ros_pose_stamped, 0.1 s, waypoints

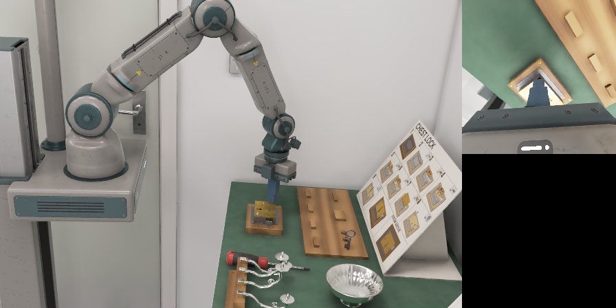R 534 57 59, 0 0 -100, 77 -64 0, 0. Base. Camera 328 -1328 779, 6 92 -39, 100 -4 4
pose: {position: {x: 0.5344, y: 0.0570, z: 0.0592}, orientation: {x: 0.906, y: 0.423, z: 0.000, w: 0.001}}
gripper: {position: 0.0000}
base: {forward: 0.0000, left: 0.0000, turn_left: 0.000}

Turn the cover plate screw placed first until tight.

pose: {position: {x: 0.5335, y: 0.0569, z: 0.0591}, orientation: {x: 0.904, y: 0.427, z: -0.003, w: 0.000}}
gripper: {position: 0.0002}
base: {forward: 0.0002, left: 0.0000, turn_left: 0.000}
